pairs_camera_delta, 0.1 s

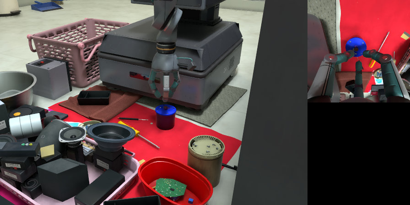R 37 -25 982, -1 90 43, -84 22 -49, 26, tips 0 -21 147, 18 10 146, -19 11 146. Camera 562, 0 -88 -47

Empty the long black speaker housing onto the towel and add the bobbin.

position x=+3 y=+3 z=+0 rotation rx=-0.2 ry=-0.4 rz=-0.8 grip=+1 thumb thumb_x=+0 thumb_y=+0 thumb_z=+0 index index_x=+0 index_y=+0 index_z=+0 middle middle_x=+0 middle_y=+0 middle_z=+0
